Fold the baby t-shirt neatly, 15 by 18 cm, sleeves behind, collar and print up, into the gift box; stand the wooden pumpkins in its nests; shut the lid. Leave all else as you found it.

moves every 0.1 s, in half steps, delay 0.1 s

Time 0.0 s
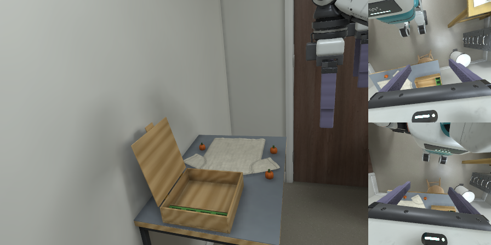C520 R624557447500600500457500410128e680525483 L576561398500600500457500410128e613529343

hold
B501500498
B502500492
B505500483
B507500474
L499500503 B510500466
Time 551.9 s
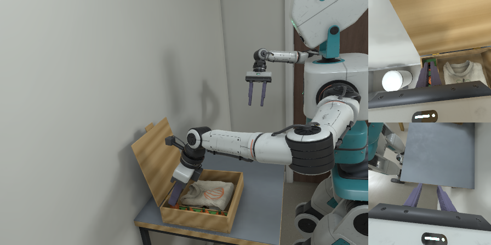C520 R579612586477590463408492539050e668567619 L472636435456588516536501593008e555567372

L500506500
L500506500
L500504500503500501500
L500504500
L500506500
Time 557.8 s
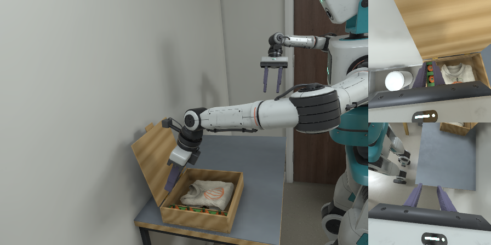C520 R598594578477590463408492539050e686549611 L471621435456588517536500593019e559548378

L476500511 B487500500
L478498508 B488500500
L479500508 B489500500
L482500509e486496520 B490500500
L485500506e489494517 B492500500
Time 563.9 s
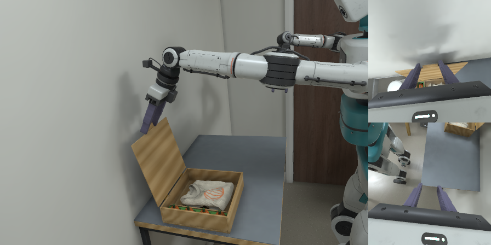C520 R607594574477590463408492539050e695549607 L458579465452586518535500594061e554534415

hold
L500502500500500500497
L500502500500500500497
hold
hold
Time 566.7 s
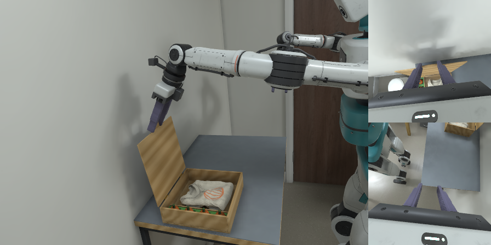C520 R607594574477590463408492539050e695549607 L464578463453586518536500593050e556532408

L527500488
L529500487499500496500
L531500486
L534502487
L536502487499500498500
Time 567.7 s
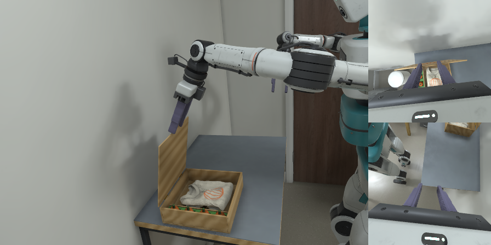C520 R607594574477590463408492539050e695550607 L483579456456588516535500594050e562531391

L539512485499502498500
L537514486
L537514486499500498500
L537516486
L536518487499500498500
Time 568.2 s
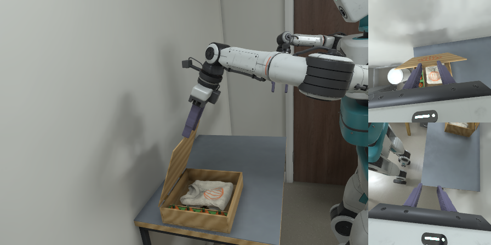C520 R607594574477590463408492539050e695550607 L493583452457589516535500594050e566533381

L534520487
L534520487
L532522488
L528522490
L526522490
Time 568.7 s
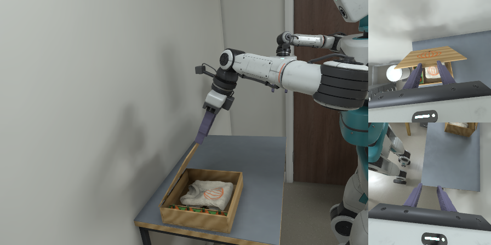C520 R607594574477590463408492539050e695550607 L503588448457589516535500594050e570536374

L526522490
L524522491
L522522492
L522522490
L520522490
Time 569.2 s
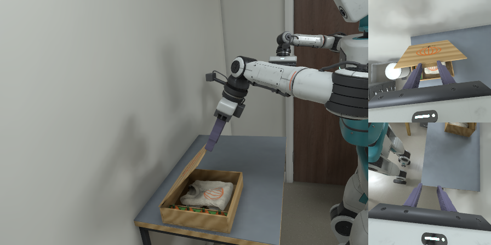C520 R607594574477590463408492539050e695550607 L510594446457589516535500594050e573539369

L521522492
L519522493500500500500e512502487
L511514496
hold
L500500500
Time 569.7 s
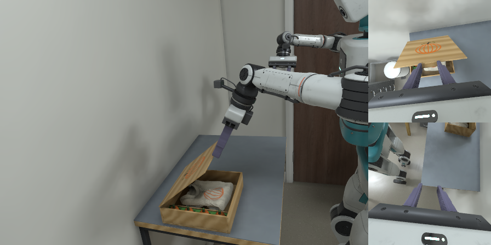C520 R607594574477590463408492539050e695550607 L514599444457589516535500594050e576541366

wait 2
Le496514501
Le494524502
Le497524499
Le497524499
Le494530502
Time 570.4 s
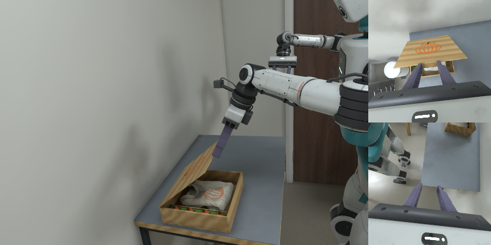C520 R607594574477590463408492539050e695550607 L514599444457589516535500594050e576545366

Le494530502
Le496526501
Re501504502 Le497524503
Re501500502 Le497528503
Le498530505
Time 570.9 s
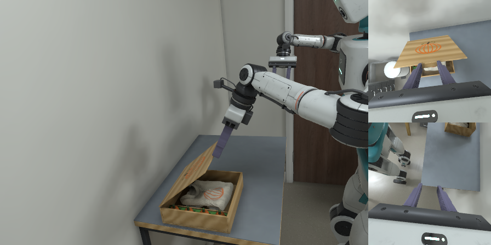C520 R607594574477590463408492539050e695550607 L514599444457589516535500594050e575553367

Le498532505
Le498532505
Le496532508
Le495534510
Le496538512
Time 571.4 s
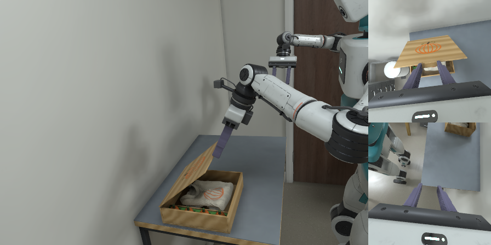C520 R607594574477590463408492539050e695550607 L514599444457589516536500593050e574561368

Le496542517
Le496544518
Le496548523
L500502500e497538520
L506508498
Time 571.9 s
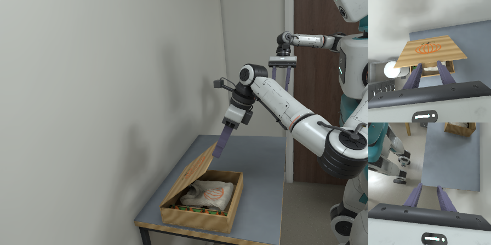C520 R607594574477590463408492539050e695550607 L514599444457589516536500593050e573573373

L509512497
L509514497
L511518496
L513520495501500502500
L515522494
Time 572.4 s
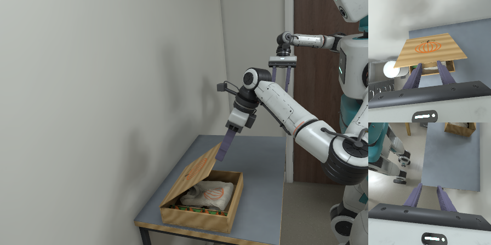C520 R607594574477590463408492539050e695550607 L516602443457589516536500593050e575575371

L515524494
L515528494500500500500
L515530494501500502500
L515532494501500504500
L514532493502500506500
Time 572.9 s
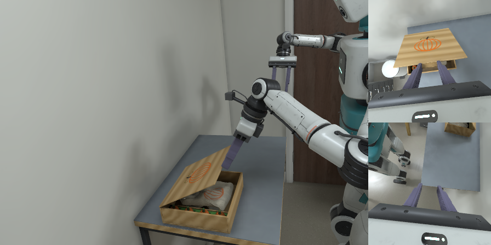C520 R607594574477590463408492539050e695550607 L520609441455588517536500593050e581574366

L512532493502500506500e526492478
L512532493503500507500e527492479
L511532496503500507500e524484478
L511532496503500507500e522480479
L509530497503500507500e519482482
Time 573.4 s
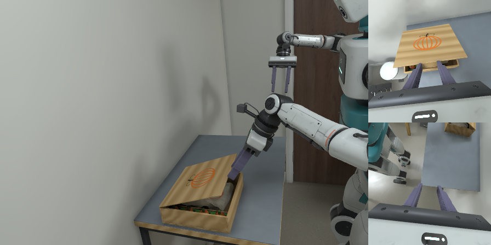C520 R607594574477590463408492539050e695550607 L524618440449584519536500593050e588571359

L509528497503500507500
L507526497502500506500
L506524498502500506500
L504522499503500507500
L504522499503500507500
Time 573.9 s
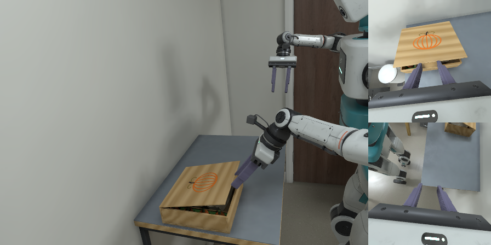C520 R607594574477590463408492539050e695550607 L526626439442579522535500593050e592567355

L504522499502500506500
L503520497502500506500
L504518499502500506500
L504516499502500506500
L504514499501500504500
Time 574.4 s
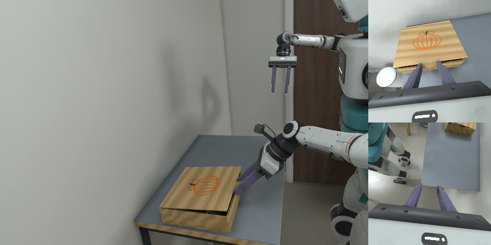C520 R607594574477590463408492539050e695550607 L526632439437574524535500594050e594567354

L502512499501500504500
L503510501501502504500
L503510501501502504500e516524498
L501508504e530550500
L502508506501502504500e546572504
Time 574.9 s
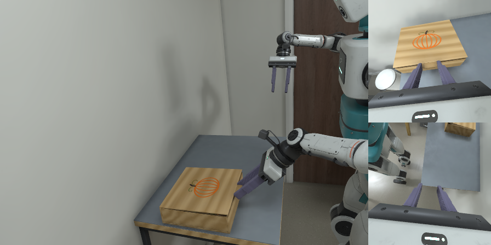C520 R607594574477590463408492539050e695550607 L527635439433570525536500593050e597570353

L500506500501500504500e557580509
L500506496e553568510
L499504496501500502500e538548511
L499504498e522528507
L499504498
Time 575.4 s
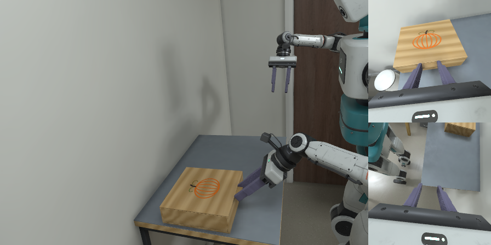C520 R607594574477590463408492539050e695550607 L527637439432568526536500593050e609588356

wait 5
L499504498499500498518
hold
hold
hold
hold
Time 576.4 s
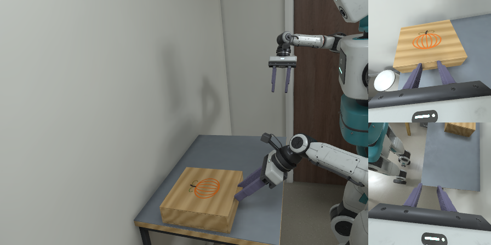C520 R607594574477590463408492539050e695550607 L527637439432568526536500593051e610589356

L500502500500500500500
hold
hold
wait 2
L502500499500500500507
L506496498
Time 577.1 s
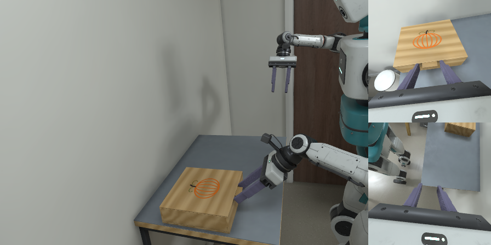C520 R607594574477590463408492539050e695550607 L527637439432568526536500593068e610589356

L507492497
L509490497
L509488497
L507488497
L505486496
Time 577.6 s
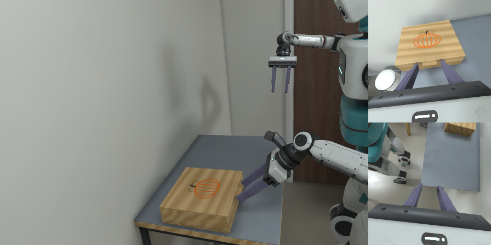C520 R607594574477590463408492539050e695550607 L529635438432568526536500593075e611587354

L506486498
L506484498499500498500
L507484495
L505482496499500496500
L506482498499500496500
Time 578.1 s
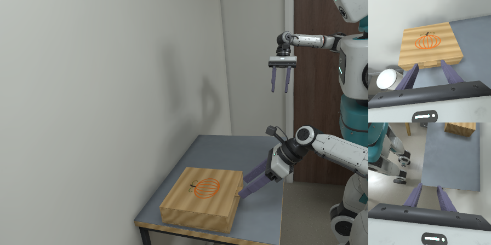C520 R607594574477590463408492539050e695550607 L531631437433569526536500593075e611583353

L503480497499500496500
L503480497498500494500
L505478496497500493500
L505478496495500493500
L503478497495500493500e476470498
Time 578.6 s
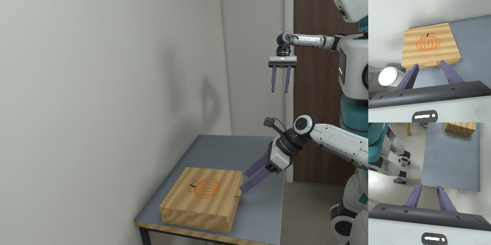C520 R607594574477590463408492539050e695550607 L532625436436573524536500593075e608578352

L501474497497500493500e476468498
L503474497497500491500e476466498
L504474499497500491500
L501472497497498491500
L500472496496498489500
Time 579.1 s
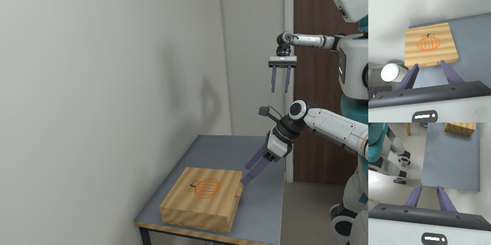C520 R607594574477590463408492539050e695550607 L533618435443579522536500593075e601570351

L501470497496500489500
L501468497496500489500
L499472498497500491500
L497486499498500494500
L500498500
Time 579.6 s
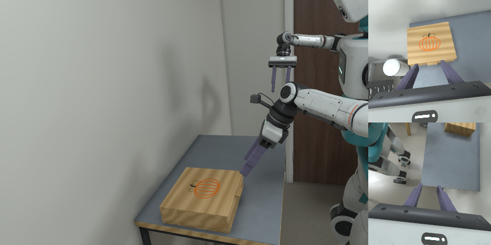C520 R607594574477590463408492539050e695550607 L533610435450585518535501594075e594555352

hold
hold
hold
hold
hold
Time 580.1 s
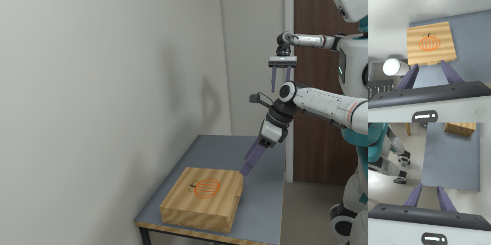C520 R607594574477590463408492539050e695550607 L533610435451585518535500594075e594554352

hold
hold
hold
hold
hold
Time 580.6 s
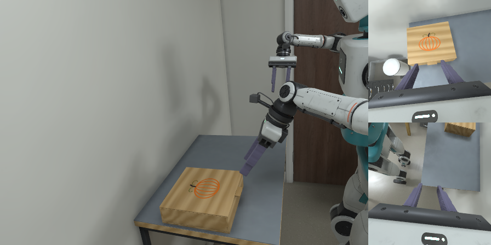C520 R607594574477590463408492539050e695550607 L533610435451585518535500594075e594554352

done
